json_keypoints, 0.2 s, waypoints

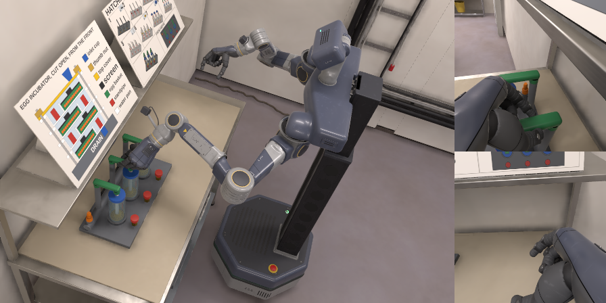R 472 -80 1113, 18 62 -77, 96 -27 1, 42, tips 15 7 125, 15 87 125, 6 43 74, -10 40 66, -22 39 59. L 614 455 1061, 65 2 -76, 3 -100 -1, 9, tips 15 -29 125, 16 -61 126, 7 -45 63, -10 -42 57, -21 -41 51. Base. Camera 183 1396 2344, 6 -66 -75, -94 -28 17
{"right": {"points": [450.1, -153.9, 1205.1, 441.7, -71.4, 1112.8, 501.9, -88.0, 1113.7], "thumb": [15.1, 7.4, 124.7], "index": [14.7, 86.6, 125.3], "middle": [6.3, 43.2, 74.1], "ring": [-9.7, 40.4, 65.8], "little": [-21.7, 39.2, 59.1]}, "left": {"points": [536.3, 452.1, 1152.4, 614.5, 440.5, 1060.9, 613.7, 469.5, 1061.2], "thumb": [15.2, -28.8, 124.5], "index": [15.7, -61.0, 125.9], "middle": [6.7, -44.7, 62.8], "ring": [-9.9, -41.7, 56.5], "little": [-21.5, -40.6, 51.2]}, "base": [0.0, 0.0, 0.000]}

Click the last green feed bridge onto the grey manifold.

{"right": {"points": [450.8, -154.1, 1204.9, 441.8, -71.7, 1112.7, 502.1, -87.8, 1113.5], "thumb": [15.1, 7.6, 124.6], "index": [14.8, 86.8, 125.3], "middle": [6.3, 43.7, 73.6], "ring": [-9.7, 40.4, 65.0], "little": [-21.5, 39.3, 59.2]}, "left": {"points": [536.9, 452.3, 1152.8, 615.0, 440.8, 1061.3, 614.6, 469.5, 1061.9], "thumb": [14.9, -27.9, 124.5], "index": [15.4, -62.5, 126.1], "middle": [6.7, -45.1, 62.9], "ring": [-10.5, -42.7, 56.5], "little": [-20.9, -40.1, 51.6]}, "base": [0.0, -0.5, 0.000]}
